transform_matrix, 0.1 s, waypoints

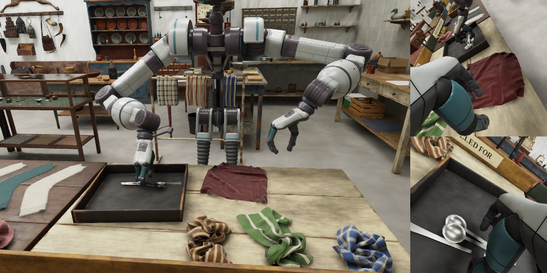R 628 -242 830, 1 -1 -100, 100 -4 1, 22, tips 24 29 133, 25 88 135, 8 54 93. L 528 302 955, 0 1 -100, -21 98 1, 41, tips 21 -27 153, 29 -89 155, 6 -88 155. Base. Camera 1575 115 1402, -93 -11 -36, -11 99 -2
right matrix: 0.043 0.999 0.006 0.628 0.999 -0.043 -0.005 -0.242 -0.005 0.006 -1.000 0.830; gripper: 0.022; thumb: 0.024 0.029 0.133; index: 0.025 0.088 0.135; middle: 0.008 0.054 0.093
left matrix: -0.978 -0.210 0.004 0.528 -0.210 0.978 0.011 0.302 -0.006 0.010 -1.000 0.955; gripper: 0.041; thumb: 0.021 -0.027 0.153; index: 0.029 -0.089 0.155; middle: 0.006 -0.088 0.155
base: 0.000 0.000 0.000

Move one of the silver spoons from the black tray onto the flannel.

right matrix: 0.050 0.999 0.016 0.629 0.999 -0.050 -0.004 -0.240 -0.004 0.017 -1.000 0.819; gripper: 0.023; middle: 0.008 0.055 0.093
left matrix: -0.978 -0.211 0.004 0.527 -0.211 0.978 0.010 0.302 -0.006 0.009 -1.000 0.955
